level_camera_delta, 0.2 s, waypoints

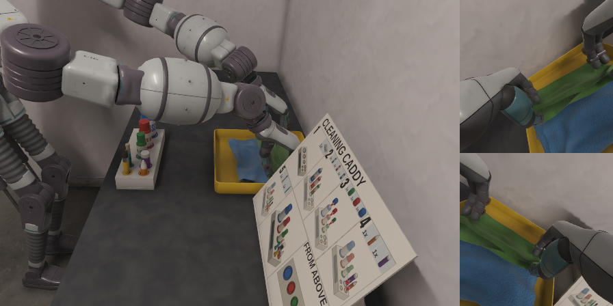R 167 570 808, -1 100 1, 100 1 2, 23, tips 22 36 154, 30 79 155, 5 80 155. L 159 564 1005, -2 100 -1, -100 -2 -3, 27, tips 21 -34 154, 30 -81 155, 6 -81 155. Base. Camera 611, 3 54 84, 100 -6 0

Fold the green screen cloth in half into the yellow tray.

R503502499499500501493t500505499i500496500m500497500 L503500500500500499496t500499500i500503500m500502500 B500500500
